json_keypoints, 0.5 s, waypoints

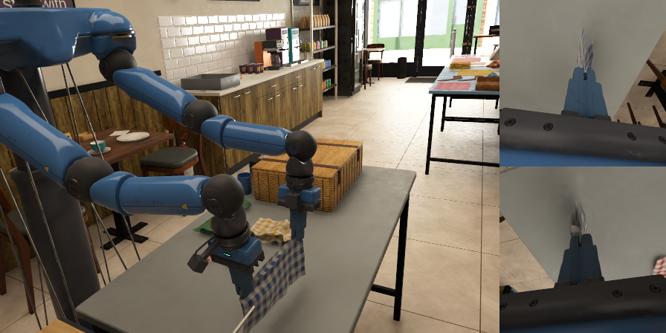R 712 -126 955, 1 16 -99, -100 7 0, 3. L 729 108 955, 0 -17 -99, 100 -4 0, 3. Base. Camera 1074 -663 1451, -49 80 -34, 87 49 -7
{"right": {"points": [710.1, -144.9, 1073.3, 722.7, -127.0, 954.8, 700.3, -125.4, 954.8]}, "left": {"points": [729.0, 128.1, 1073.2, 740.2, 107.7, 954.9, 717.7, 108.5, 954.8]}, "base": [0.0, 0.0, 0.000]}

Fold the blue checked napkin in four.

{"right": {"points": [710.1, -145.2, 1115.8, 722.0, -127.4, 997.2, 701.0, -125.9, 997.2]}, "left": {"points": [728.9, 128.0, 1115.2, 738.9, 107.8, 996.9, 718.6, 108.5, 996.8]}}
